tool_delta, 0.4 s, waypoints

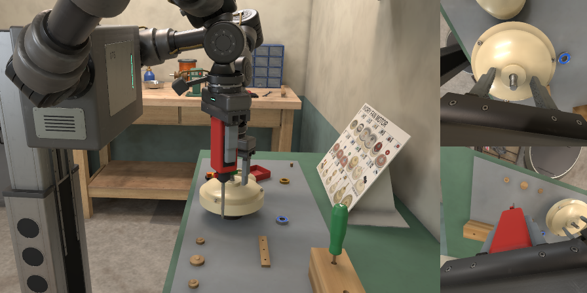R 11 245 697, 0 100 0, -47 0 88, 42. L 41 409 957, 0 100 1, 84 1 -54, 66. Base. Camera 539, 1 32 95, 100 -2 0

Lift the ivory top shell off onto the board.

R501500499500500500488 L500499505500500500472 B500500500
